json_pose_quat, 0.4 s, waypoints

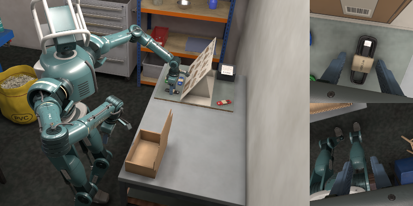R 280 -193 209, -21 0 -98, 0 -100 1, 34. L 464 487 25, 0 -1 -100, -10 -99 1, 56. Base. Camera 673 -1051 1174, -16 76 -63, 97 23 3
{"right": {"position": [0.280, -0.193, 0.209], "rotation": [0.003, 0.994, -0.003, -0.107], "gripper": 0.034}, "left": {"position": [0.464, 0.487, 0.025], "rotation": [0.005, 0.999, -0.050, 0.001], "gripper": 0.056}, "base": [0.000, 0.000, 0.000]}

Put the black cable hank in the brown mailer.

{"right": {"rotation": [0.004, 0.994, -0.001, -0.107]}, "left": {"position": [0.464, 0.487, 0.026], "rotation": [0.003, 0.999, -0.050, 0.002], "gripper": 0.024}}
